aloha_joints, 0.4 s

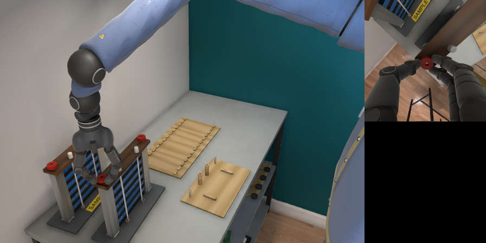R joints 108 4 -122 88 -59 19 -50, 790 112 274, 0 1 -100, -72 -70 0, 20, tips 0 -20 177, 15 24 178, -15 20 178. Torso joints 866. Base. Camera 218 637 907, 41 -75 -52, -88 -47 -2
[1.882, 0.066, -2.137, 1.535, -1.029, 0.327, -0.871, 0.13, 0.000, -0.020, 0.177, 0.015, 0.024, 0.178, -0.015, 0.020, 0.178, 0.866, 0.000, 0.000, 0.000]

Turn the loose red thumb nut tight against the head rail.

[1.810, 0.101, -2.022, 1.509, -1.164, 0.263, -0.130, 0.03, 0.000, -0.011, 0.174, 0.015, 0.017, 0.176, -0.015, 0.014, 0.176, 0.866, 0.000, 0.000, 0.000]
